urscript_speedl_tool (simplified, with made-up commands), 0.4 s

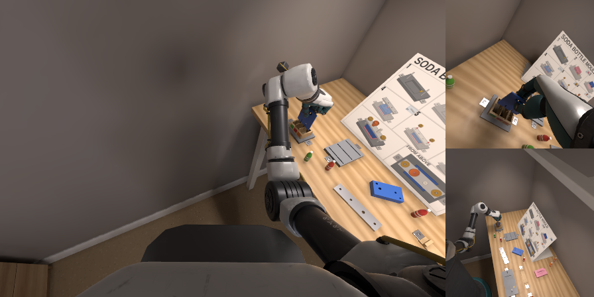R 306 509 484, 8 100 2, 91 -9 41, 0, tips 15 41 124, 24 54 125, 7 54 126, -10 42 56, -22 42 51. Base. Camera 615, 0 84 55, 100 0 0

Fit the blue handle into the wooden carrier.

speedl(in_tool([0.000, -0.001, 0.012, 0.00, 0.00, 0.00]), a=5)
rq_move(255)
set_thumb([0.000, 0.000, 0.000])
set_index([0.000, 0.000, 0.000])
set_middle([0.000, 0.000, 0.000])
set_ring([-0.001, 0.003, -0.001])
set_little([0.000, 0.000, 0.000])
set_base([0.000, 0.000, 0.000])
